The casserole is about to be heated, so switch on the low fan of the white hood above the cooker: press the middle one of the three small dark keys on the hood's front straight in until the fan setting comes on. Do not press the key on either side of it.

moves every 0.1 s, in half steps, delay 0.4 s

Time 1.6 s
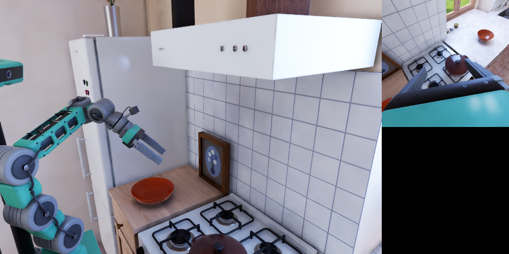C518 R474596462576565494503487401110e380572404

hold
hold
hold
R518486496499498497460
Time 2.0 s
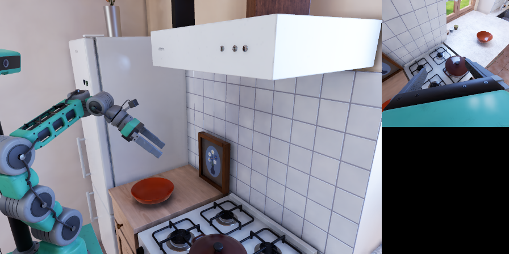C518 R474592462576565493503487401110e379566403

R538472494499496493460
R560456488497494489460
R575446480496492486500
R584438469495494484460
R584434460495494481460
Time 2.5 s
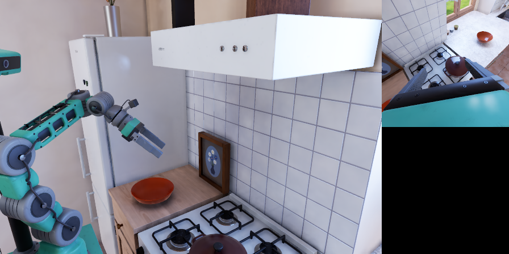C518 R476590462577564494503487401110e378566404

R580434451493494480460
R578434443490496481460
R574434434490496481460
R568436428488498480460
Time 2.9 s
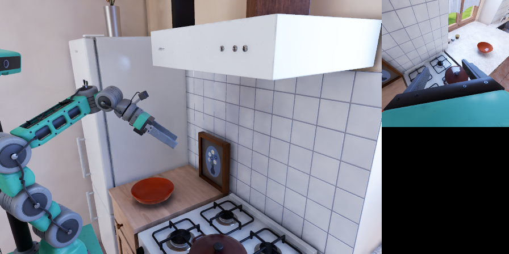C518 R491580457582557495506483402084e373566409

R558436420487498482460
R553436417486498483460
R549436413484498484465
R543438412484498484500
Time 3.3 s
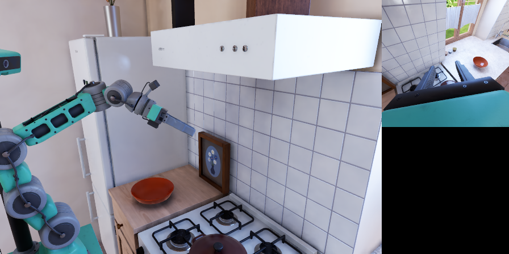C518 R506567445588547495507476403048e370565415

R534436407482500483500
R528438405481500485500
R521436404479498484500
R514434405478496483500
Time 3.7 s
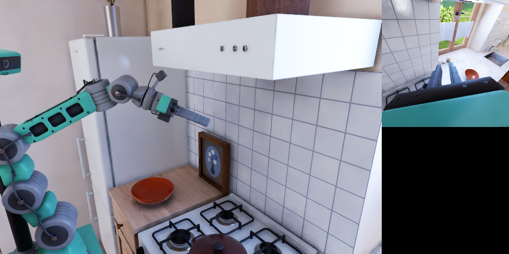C518 R517554428593537491505466406012e370565422

R506430407475494484500
R500426413475492484500
R495424426473488483500
R488424440471484482500
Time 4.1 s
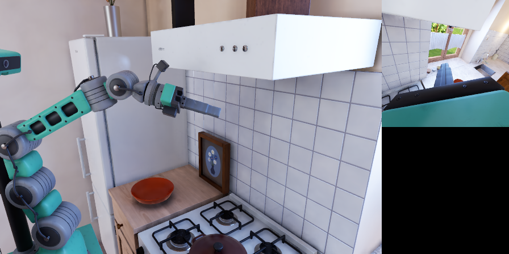C518 R521543412595528488502455411000e372564427

R483428465474478481500
R481434489476474482500
R482440515478472483500
R481446533482470483500
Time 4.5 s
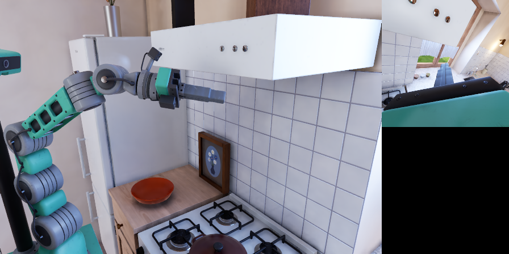C518 R521527393599513491501437422000e382563429

R479454546486468483500
R479462550488468484500
R483472548491472488500
R486480541495480493500
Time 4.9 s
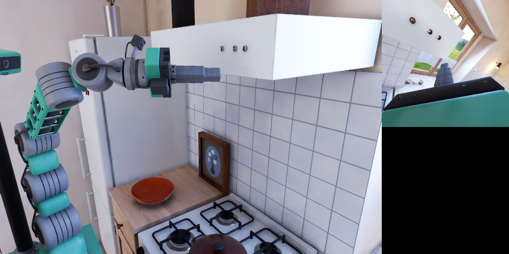C518 R517514391600502507505425434000e389562424

R494490522497488496500
hold
R502500501
hold
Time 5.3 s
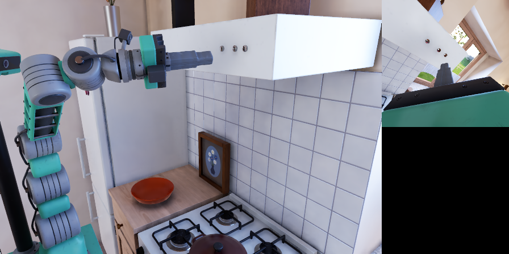C518 R513507400596494526510419442000e393562419

hold
hold
R517496507
R533492514
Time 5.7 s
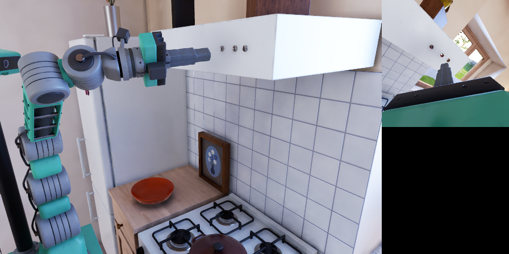C518 R513506402595493529512419443000e394563418

R549488523
R554490523
R549490523
R543494522
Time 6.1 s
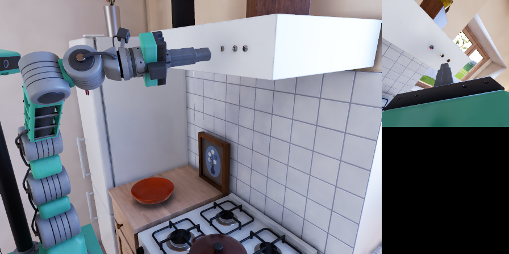C518 R515505403595493529512419443000e396563417

R531496518
R522498514
R514498512
R511498509
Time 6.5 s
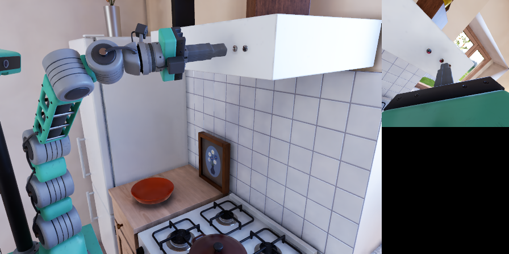C518 R525504407595493529512419443000e402564414

R510500506
R509500505
hold
hold
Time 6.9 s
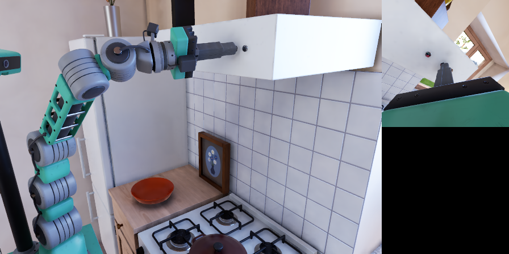C518 R529503410595493529512419443000e404564414

R492500493500500500540
R475502484500500500540
R451504473500500500540
R431506464500500500540
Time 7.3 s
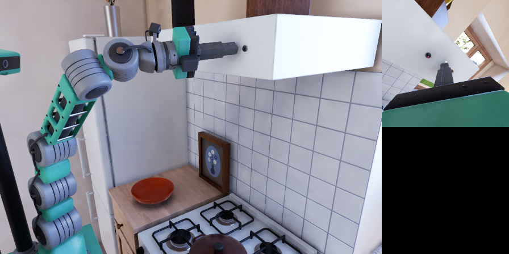C518 R530503411595493529512419443000e404565414

R419510461500500500540
R418514463500500500540
R419516468500500500540
R423518473499500502540
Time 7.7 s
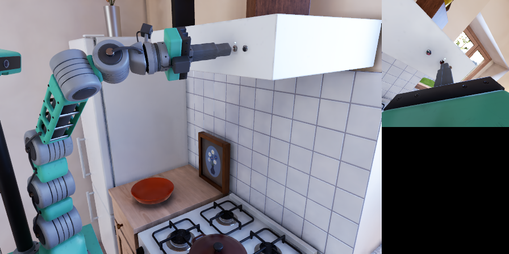C518 R521504406595493530512419443007e399563415

R437518478501500503540
R453514485501500503540
R477508492500500500540
R492502498500500500540
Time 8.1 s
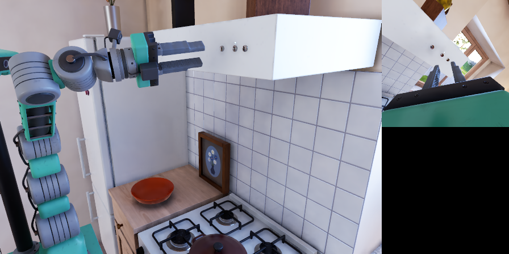C518 R505507400595492529511419443043e391562421

R500502500500500500540
hold
hold
hold
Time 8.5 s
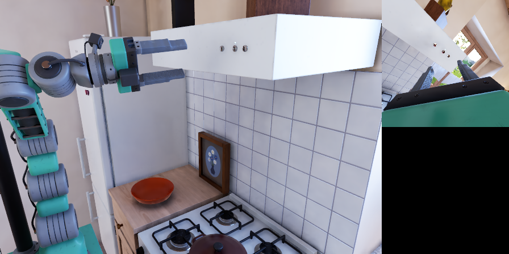C518 R499509398595492529511419442079e389562423

hold
hold
hold
hold
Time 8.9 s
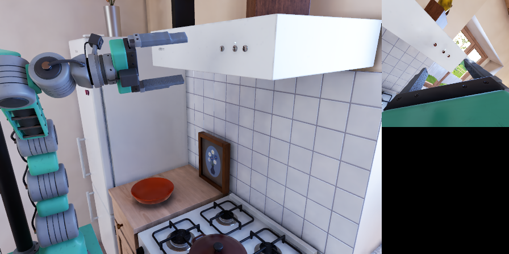C518 R499509398595492529511419443110e389562423

hold
hold
hold
hold
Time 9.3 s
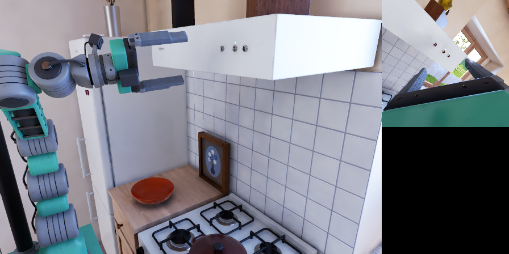C518 R499509398595493529511419443110e389562423

hold
hold
hold
hold
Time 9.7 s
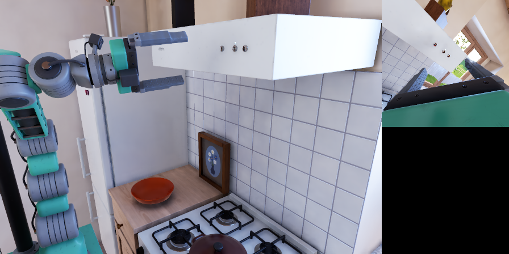C518 R499509398595493529511419443110e389562423

done
